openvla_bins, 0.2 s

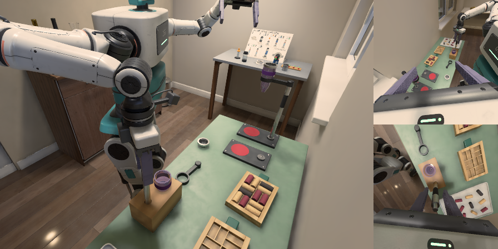R -110 124 520, -4 82 57, 43 53 -73, 48. L 212 -420 811, -8 93 -37, -100 -10 -2, 128. Base. Camera 1390, 5 -82 -57

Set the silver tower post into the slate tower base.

128 128 128 128 128 128 19 128 128 128 128 128 128 255 128 128 128
